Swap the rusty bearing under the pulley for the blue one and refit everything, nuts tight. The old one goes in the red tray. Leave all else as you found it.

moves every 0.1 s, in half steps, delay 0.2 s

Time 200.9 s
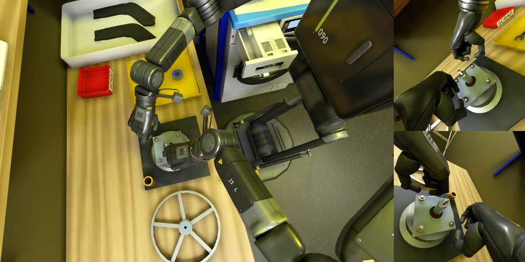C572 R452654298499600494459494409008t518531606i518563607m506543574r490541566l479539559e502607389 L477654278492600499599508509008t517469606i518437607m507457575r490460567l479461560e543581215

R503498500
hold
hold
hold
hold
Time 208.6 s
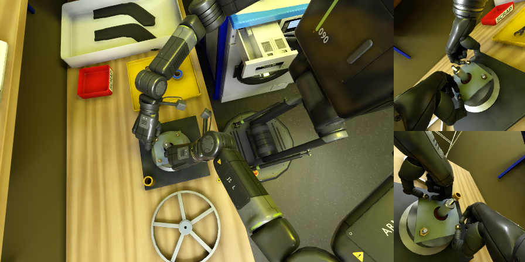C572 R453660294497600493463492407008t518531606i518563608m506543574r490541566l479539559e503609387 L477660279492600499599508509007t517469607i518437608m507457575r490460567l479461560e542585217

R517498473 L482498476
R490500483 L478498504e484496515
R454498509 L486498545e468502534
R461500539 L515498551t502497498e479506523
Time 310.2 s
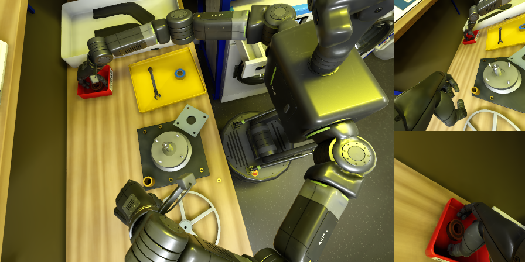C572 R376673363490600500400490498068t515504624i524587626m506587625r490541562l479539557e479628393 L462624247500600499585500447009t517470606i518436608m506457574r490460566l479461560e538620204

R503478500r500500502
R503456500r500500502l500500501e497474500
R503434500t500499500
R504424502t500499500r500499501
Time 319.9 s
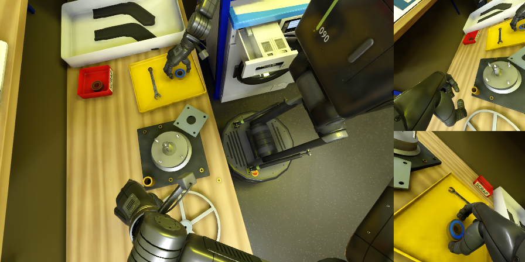C572 R471673375498600499406498467061t515509624i524585626m506585625r490540566l479539560e528589447 L462624247500600499585500447009t517470606i518436608m506457574r490460566l479461560e554588208

Rt500504500i500495500m500495500
Rt500499500i500495500m500495500
Ri500495500m500495500
Ri500495500m500501500
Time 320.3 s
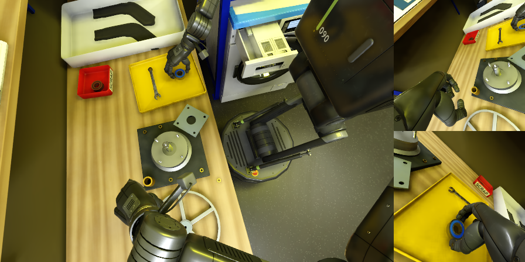C572 R471673375498600499406498467050t515514624i524579626m506578625r490540566l479539560e528589447 L462624247500600499585500447009t517470606i518436608m506457574r490460566l479461560e554588208

Ri500494500m500502500
Rt501511499i500495499m500495499
Rt502534493i499486497m499483496r500501498l500501498
Rt505551481i497477492m499475491r500500497l501500497
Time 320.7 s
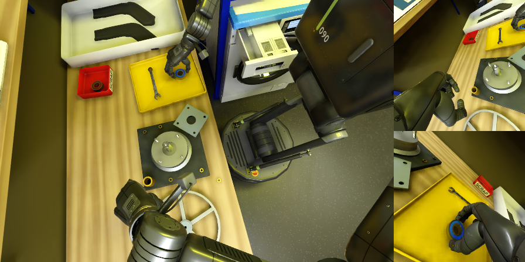C572 R471673375498600499406498467049t515511624i524574626m506577625r490540566l479539560e528589447 L462624247500600499585500447009t517470606i518436608m506457574r490460566l479461560e554588208

Rt506555476i497472490m499475489r500500497l501500497
R502498499t506555475i497469489m499472488r500500497l501501497
Rr500500497l501500497
Rt506549480i495472491m501476490r500500497l500500498
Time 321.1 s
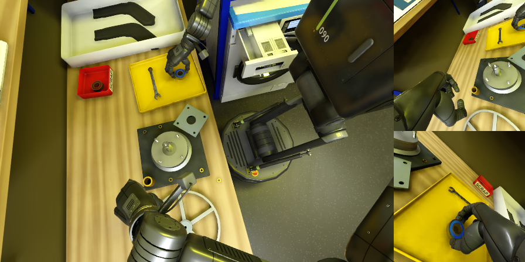C572 R471673376498600499406498467043t515516624i524574625m506573625r490540564l479539558e528589447 L462624247500600499585500447009t517470606i518436608m506457574r490460566l479461560e554588208

Rt505542485i494476493m503480493r500500497l500500498
Rt504541486i495477493m502481493l500500498
Rt504541486r500501497l500501498
R503490500
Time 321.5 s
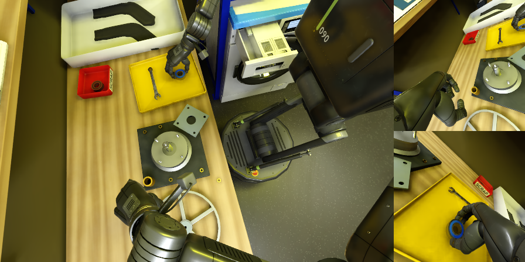C572 R471673375498600499406498467042t515516624i525574625m505573625r491540560l479540554e528589447 L462624247500600499585500447009t517470606i518436608m506457574r490460566l479461560e554588208

R503474500
R502450499501500502500i496476493r499501499l500501499e500472510
R502426499
R501408494t504544484i496475492m501479492r499501499l500501499
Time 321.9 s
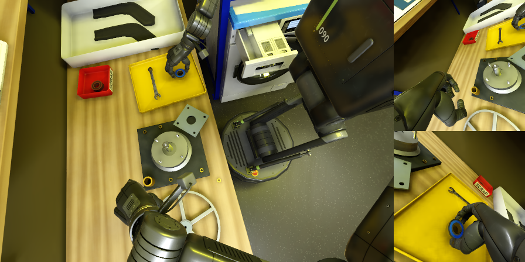C572 R471671375499600499406498467042t515516624i525574625m505573625r491541557l479540552e528589447 L462625247500600499585500447009t517470606i518436608m506457574r490460566l479461560e554588208

R500400490t505548481i496472491m501476491r500502499
R500402473t506553477i495469490m501474489
R499416451t506555474i495468488m500473488
R498434430
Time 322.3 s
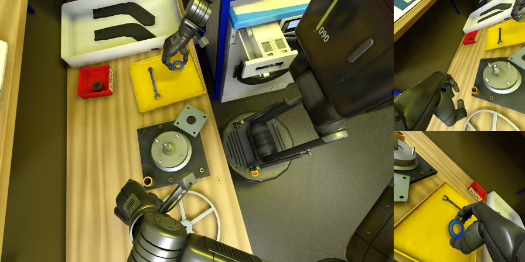C572 R471655375498600499406498467042t515516624i525574625m505573625r490542556l478542551e529581450 L462624247500600499585500447009t517470606i518436608m506457574r490460566l479461560e554588208

R496458414
R496474401500502500500e427522432
R496486391
R496488386
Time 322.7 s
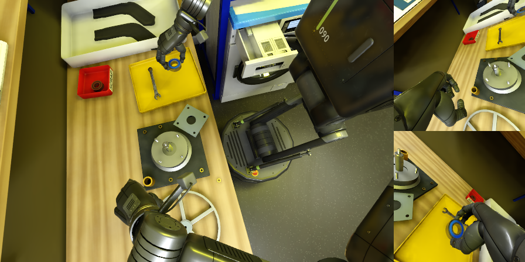C572 R470641362498600499406498467042t514517624i527573625m505573625r490543556l478542551e522582445 L462624247500600499585500447009t517470606i518436608m506457574r490460566l479461560e554588208

R496490384500502500500t509554474i493468488
R496490384
R496490384e446518390
R494490385e452510389
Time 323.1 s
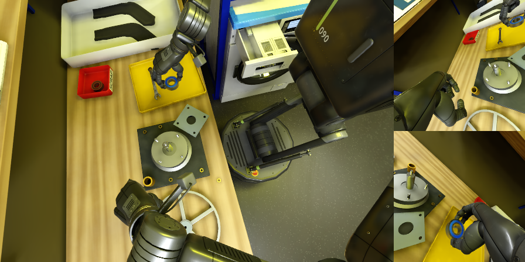C572 R469639340498600500405498468042t513517624i526573625m505573625r490543556l478542551e507588426 L462625247500600499585500447009t517470606i518436608m506457574r490460566l479461560e554588208

R494490385e461508387
R496492386498502501500e470506385
R496490386
R496490394
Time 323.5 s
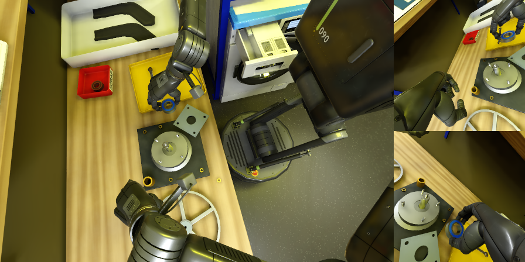C572 R467638317499600500405499469042t517516624i523574625m504571625r490543556l478542551e497591404 L462625247500600499585500447009t517470606i518436608m506457574r490460566l479461560e554588208

R497490405500502500500t503554474
R497496425
R498504444
R499514468
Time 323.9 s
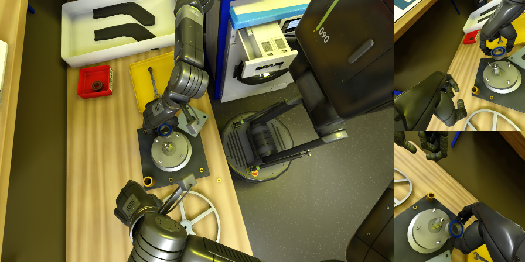C572 R466637297498600500405498470042t518516624i523574625m504571625r490543556l478542551e494592382 L462625247500600500585500447009t517470606i518436608m506457574r490460566l479461560e554588208

R502522486
R502522499
R501514502t503554475
hold
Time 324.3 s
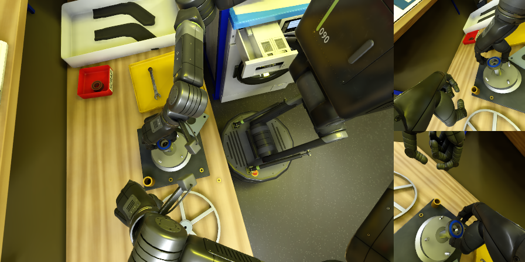C572 R466639286499600500405499470042t517516624i523574625m504571625r490543556l478542551e495593374 L462625247500600500585500447009t517470606i518436608m506457574r490460566l479461560e554588208

hold
hold
hold
hold
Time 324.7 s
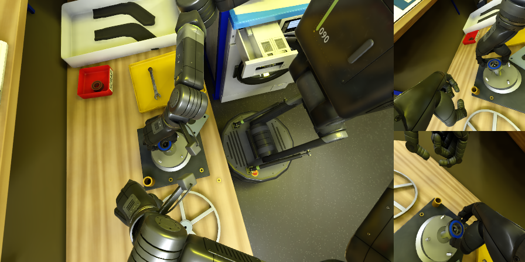C572 R466642286498600500405498470042t515516624i523574625m504572625r490543556l478542551e496594374 L462624247500600500585500447009t517470606i518436608m506457574r490460566l479461560e554588208

R501498504
Rt503554475
R501498504
hold
R502496503
hold
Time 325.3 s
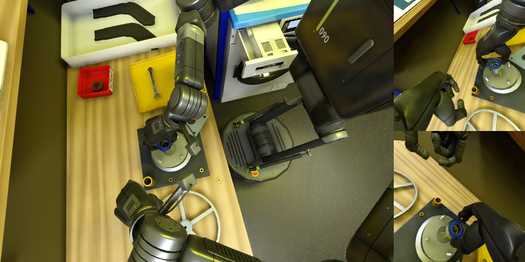C572 R465642286498600500405498470042t514516624i523574625m504572625r490543556l478542551e496594374 L462625247500600500585500447009t517470606i518436608m506457574r490460566l479461560e554588208

R502498503e497494500
R501506504500498500500e498496501
R499512506499496498500
R498514504499494498500
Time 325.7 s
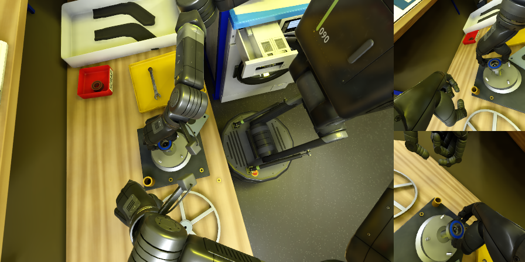C572 R466642286498600500405498470041t511517624i523574625m504572625r490543556l478542551e496594374 L462625247500600500585500447009t517470606i518436608m506457574r490460566l479461560e554588208

R500512503499492498500
R501508504500486500500t509554475
R502508503500482500500
R502508503500478500500
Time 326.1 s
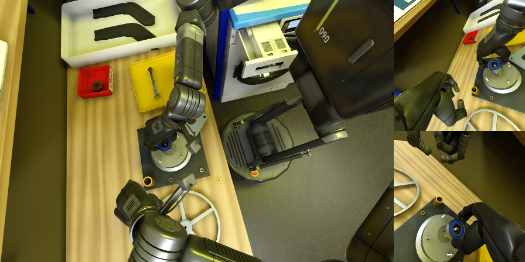C572 R465644287499600499406499467041t511517624i523573625m504572625r490543556l478542551e496594375 L462624247500600500585500447009t517470606i518436608m506457574r490460566l479461560e554588208

R502510503500476500500
R502510503500478500500
R502508503500484500500
hold
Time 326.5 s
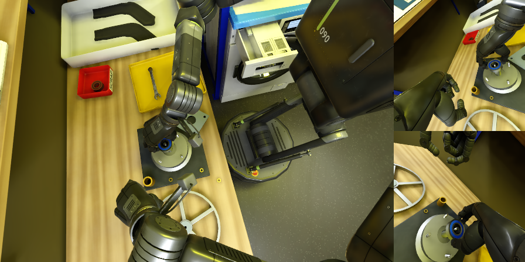C572 R465645287499600498411498454041t512517624i523574625m504572625r490543556l478542551e495594378 L462625247500600500585500447009t517470606i518436608m506457574r490460566l479461560e554588208

R502508503502496499500
hold
hold
R502504503t505543485i498475493m502479492
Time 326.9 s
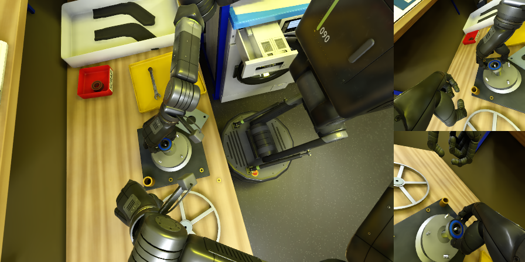C572 R465645287499600498414498448041t513516624i523574625m504571625r490543556l478542551e495594380 L462625247500600500585500447009t517470606i518436608m506457574r490460566l479461560e554588208

R502500503t501516497i499491498m501493498
Rt500499500i500501500m499500500
Rt499499500i499501500m499501500
Rt499499500i499502500m500502500
Rt500499500i500502500m500502500
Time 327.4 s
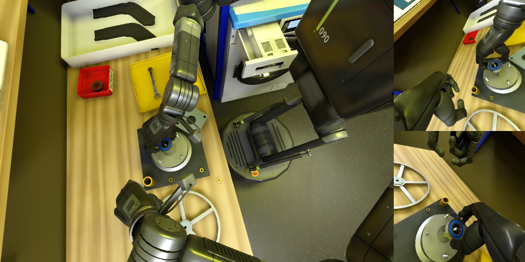C572 R465645287499600499415499448045t513514624i523575625m503572625r490543556l478542551e495594380 L462625247500600500585500447009t517470606i518436608m506457574r490460566l479461560e554588208

Rt500496499i500505500m500505500r500499501l500499501
Rt501494500i501510500m501511500r500499502
Rt502497500i501507500m502508500r500498506l501498505
Rt502500501i501502500m502503500r500499504l501499504
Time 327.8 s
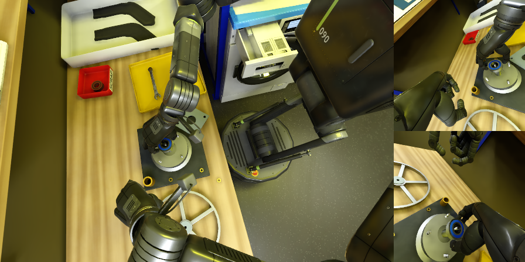C572 R465645287500600499415499448053t513511624i523580625m503577625r490542556l478541551e495594380 L462624247500600500585500447009t517470606i518436608m506457574r490460566l479461560e554588208

Rt501502500i500497500r500499507
Rt501502500i500497500m501499500l501499503
Rr500499503
Rr500500502l500499502
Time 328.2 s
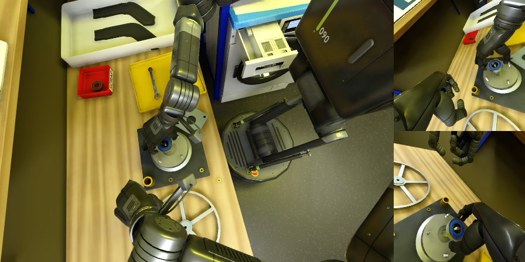C572 R465645287500600499415499448058t515510624i523583626m506583625r490541563l479540556e495594380 L462625247500600500585500447009t517470606i518436608m506457574r490460566l479461560e554588208

Rt500501500l500500502
hold
R502496503500502500500
R504492502500506500500
R504486502500510503500
R504482502500514503500
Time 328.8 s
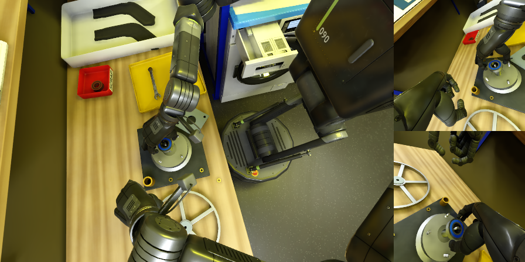C572 R465645287500600499415499448056t515511624i523582626m506583625r490540566l479539559e495594380 L462625247500600500585500447009t517470606i518436608m506457574r490460566l479461560e554588208

R504484502500514500500
R503486500500512500500
R501490502501508502500
hold
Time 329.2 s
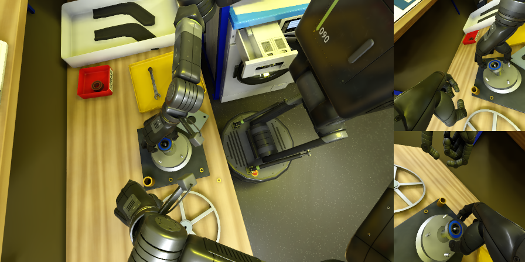C572 R466643287499600499411498455056t515511624i523582626m506583625r490540566l479539559e495593378 L462625247500600500585500447009t517470606i518436608m506457574r490460566l479461560e554588208

R502496503500502500500
R502498503
hold
hold
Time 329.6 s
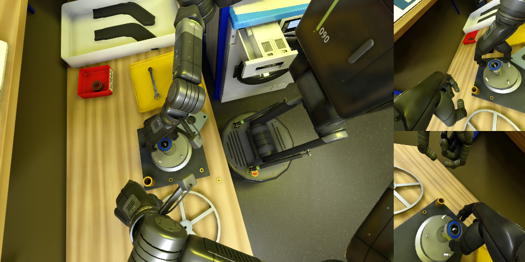C572 R466641287498600500409498459056t515511624i523582626m506583625r490540566l479539559e495593377 L462625247500600500585500447009t517470606i518436608m506457574r490460566l479461560e554588208

hold
Rt500506500i500494500m500494500
Rt500512500i500489500m500488500
Rt500512500i500488500m500488500
Rt500503500i500499500m500497500
Rt501516497i499492498m500493498r500500498l500501499
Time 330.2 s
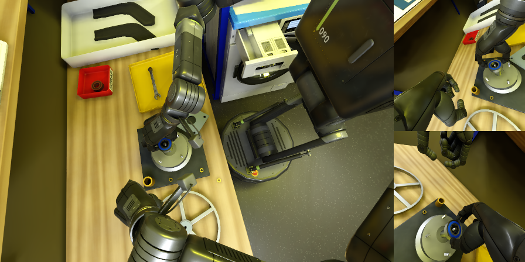C572 R466642287498600499409498459045t515517624i524576626m506576625r490540566l479539559e495593377 L462625247500600500585500447009t517470606i518436608m506457574r490460566l479461560e554588208

Rt500501500i500496500m500497500r499500500l500500501
Rt500501500l500500501
Rt501517495i499491498m500491498r500500499l500500499
Rt500500501i501500500m500500501r501500500l501500500
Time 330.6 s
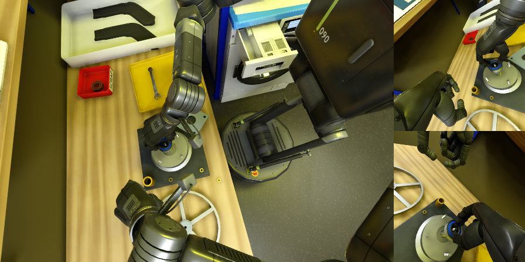C572 R466642287498600499409498459025t515528623i523567625m506568625r490540566l479539559e495593377 L462625247500600500585500447009t517470606i518436608m506457574r490460566l479461560e554588208

Rt501511497i500494498m500494498r500500499l501500499
Rt499490502i501505501m500504501r500500501l500500501
Rt499492502
hold
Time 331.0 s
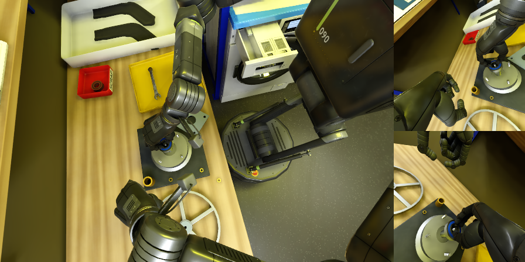C572 R466642287498600499409498459011t516536622i523562624m506563624r490540565l479539559e495593377 L462625247500600500585500447009t517470606i518436608m506457574r490460566l479461560e554588208

Rm500502501
hold
R501500502
R501506502t501499500
R502514503e500502500
R502522503e502504499
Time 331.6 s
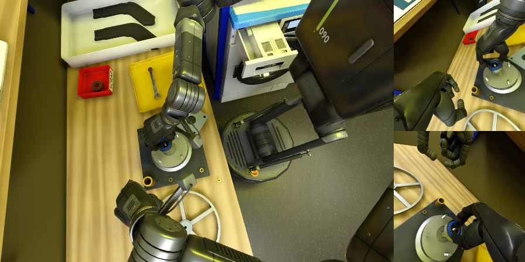C572 R466641287498600499409498459026t514526625i524567625m506567625r490540566l478539560e495593377 L462625247500600500585500447009t517470606i518436608m506457574r490460566l479461560e554588208

R502530503
R502538503
R504544505t502502500i500501501
R504548505t502502499i500502501m500502501
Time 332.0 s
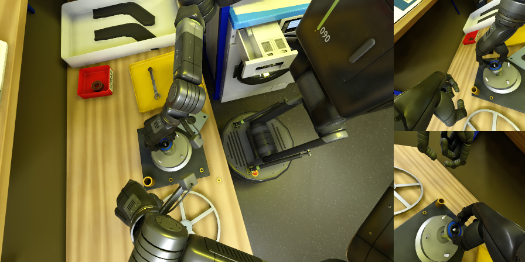C572 R465642286497600499409497459027t514525625i524566625m506566625r490540566l478539560e495593377 L462624247500600500585500447009t517470606i518436608m506457574r490460566l479461560e554588208

R504548505t502503499
hold
Rt501503500i500500501m500501501
Rt501512498i500495499m500496499r500500498l501500498
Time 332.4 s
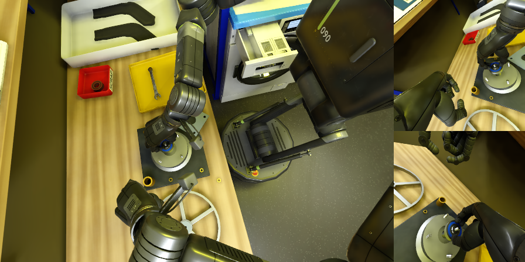C572 R465645286497600498409497459027t515524624i523566625m506566624r490540566l478539560e496595377 L463624247500600500585500447009t517470606i518436608m506457574r490460566l479461560e554588208

Rt502522494i499490497m500491497r500500497
Rt503524493i499489497m500490497r500500497l501500497
R500530507t502512497i500495499m500497499r500500497
R499536506t501503500i500501501m500501501r500500497l501500497
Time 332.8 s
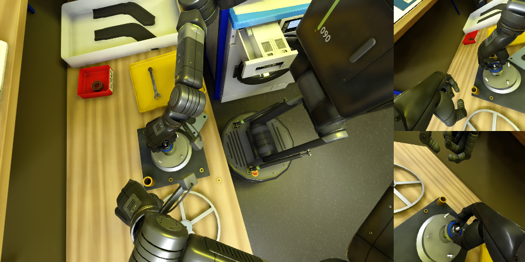C572 R466647286498600498409497459017t515531623i523563624m506562623r490540565l479539558e496595377 L463624247500600500585500447009t517470606i518436608m506457574r490460566l479461560e554588208

R500546507t500495502i501505502m500504502r500500497
R500556507r500501498l500501498
R500564507r500501500l499501500
R500566507r500500502l500500502
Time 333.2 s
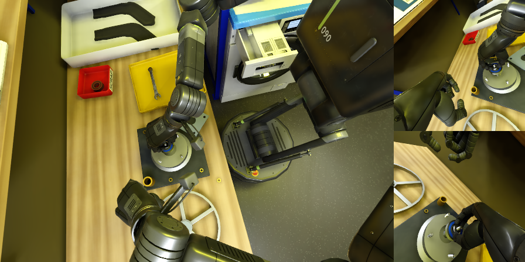C572 R466647286497600498409497459015t514531623i523560624m506562623r490540561l479539555e496596377 L463624247499600499585500447009t517470606i518436608m506457574r490460566l479461560e554588208

R502560509
R502558509r500500502l500500502
R503558510
R503556510
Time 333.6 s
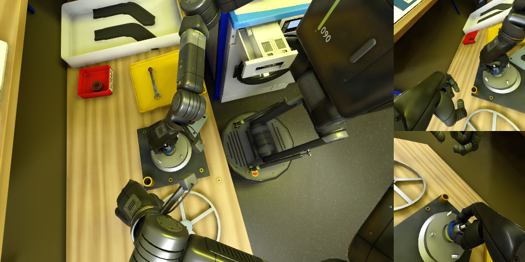C572 R466653286497600498409497459018t514529624i523561624m506563623r490540562l479540556e497599376 L463624247500600500585500447009t517470606i518436608m506457574r490460566l479461560e554588208

R503558510
R502556509e509516498
R502550509
R503546510
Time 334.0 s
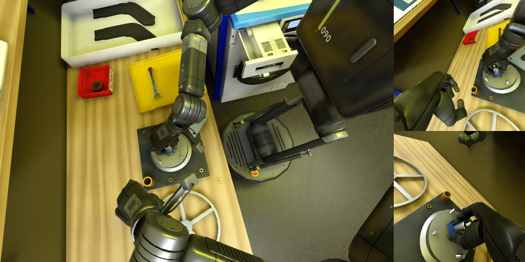C572 R466658286497600498409497459018t514529624i523561624m506563623r490541563l478540557e498601376 L463624247500600500585500447009t517470606i518436608m506457574r490460566l479461560e554588208

hold
hold
R500532510
R500518510
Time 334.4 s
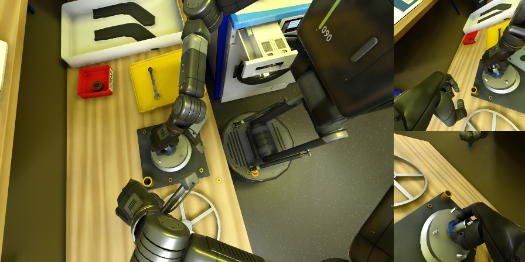C572 R466658286497600498409497459019t514530623i523562624m506565624r490541563l478540557e498600375 L463624247499600499585500447009t517470606i518436608m506457574r490460566l479461560e554588208

R502504509
R502494509
R500490507r500500501l501500501
Rt500501500i500499500m500498500
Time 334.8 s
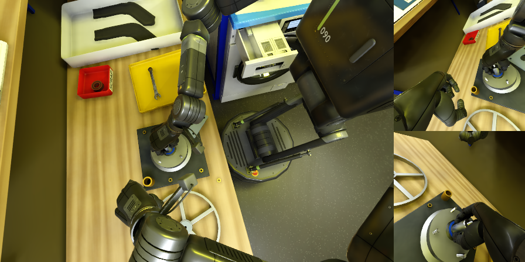C572 R466658286498600499409498459019t514530624i524563625m506565624r490541563l478540557e498600376 L462624247500600500585500447009t517470606i518436608m506457574r490460566l479461560e554588208

R502492503t500499500i500502500m500502500r500500502l500499502
hold
Rr500500502
hold
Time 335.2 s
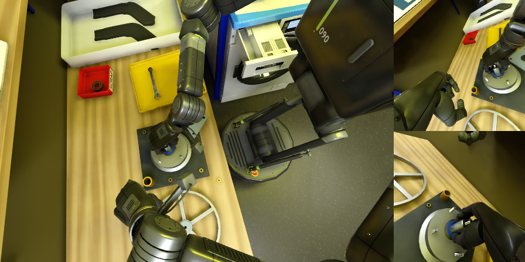C572 R466657287498600499409498459023t515528624i524566626m506565625r490541564l479539558e498600376 L462624247500600500585500447009t517470606i518436608m506457574r490460566l479461560e554588208

Rt501499500 Lt500499500i500501500
R502486503t501495500i500505500m500505500 L508498507500496500500t500495500i500505500
R502470503 L518500511501490502500
R501448502t500496500 L535506521505482504500i500505500
R501434502 L550510528508476504500i500505500
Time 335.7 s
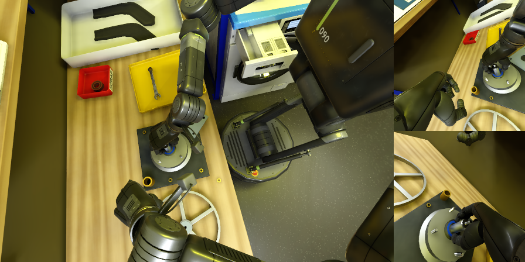C572 R466656287498600499409498459029t515525624i524569626m506569625r490541566l478539559e498600376 L462624247500600500585500448007t517468606i518437608m506457574r490460566l479461560e554588208

R502432503 L561512535511470504500t500499500
R503442508499498498500 L569514539511464504500t500498500i500502500
R503462518496494498500e491480524 L571516542511462504500t500498500
R501482529492490496500 L572514544512462506500t501500499i501503498m500500499r500500499
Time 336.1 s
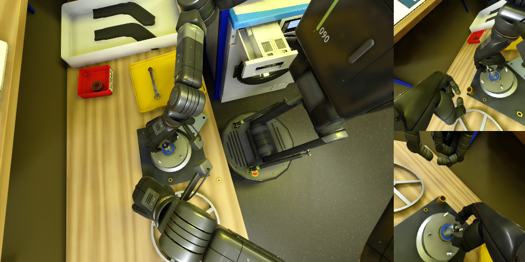C572 R466646287498600499409498459036t515521624i524572626m506572625r490541566l478539559e496595377 L469626251497600503591504459000t517465606i518443608m506457574r490460566l479461560e563591204

R503498545490484493500 L571514545514462505500t500501500i500501500m500499500r500499500
R506506555486478491500 L568516544514462505500t500500499i500501499m500499500
R507510567482474489500 L560518548511462504500t500496498i500504498m500500499r500500498l500500498
R509512576480470487500 L554518550511460504500t500498500i500499500m500500501r499500500l500500499
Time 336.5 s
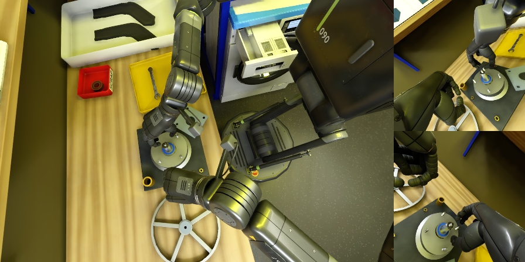C572 R466640290500600496411498455036t515521624i524572626m506572625r490541566l478539559e495593385 L483629259491599510598510484000t518463606i519445607m506457574r490460566l479461560e573595201

R508512581479468488500 L543520555511460504500t500500501m500500501l500500501
R508512581479468488500e531486602 L534522559514460505500r500500501l500500501
R508514578479468485500e531482589 L522524561512462506500t500500501
R508512578479468485500 L515524564512462506500
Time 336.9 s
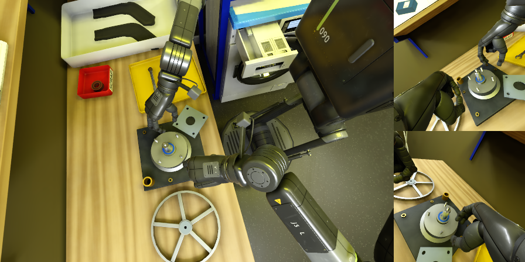C572 R468642303510598485421499439036t515521624i524572626m506572625r490541566l478539559e499594406 L495633268485598515598514512000t518462605i519445607m506456574r490460565l479461559e576603204

R508512574479470488500 L510526567511462504500e462570576
R506510568480472490500 L507526570511462504500
R505508554486478491500 L504526569511462504500
R505506536490484493500 L506528568512462506500
